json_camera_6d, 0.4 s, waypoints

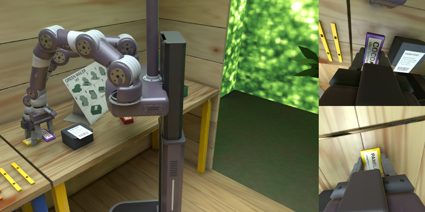R -665 178 1450, -13 95 30, -76 -29 58, 52. L -539 132 1323, -1 89 45, 69 -32 65, 45. Base. Camera 826, 1 -90 -45
{"right": {"position": [-0.665, 0.178, 1.450], "rotation": [-0.635, 0.150, -0.758, -0.761, -0.291, 0.580], "gripper": 0.052}, "left": {"position": [-0.539, 0.132, 1.323], "rotation": [-0.725, -0.313, 0.613, 0.688, -0.321, 0.650], "gripper": 0.045}, "base": [0.000, 0.000, 0.000]}

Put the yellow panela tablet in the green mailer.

{"right": {"position": [-0.662, 0.147, 1.436], "rotation": [-0.639, 0.148, -0.755, -0.758, -0.291, 0.584], "gripper": 0.047}, "left": {"position": [-0.510, 0.149, 1.274], "rotation": [-0.852, -0.239, 0.466, 0.523, -0.378, 0.763], "gripper": 0.040}, "base": [0.000, 0.000, 0.000]}
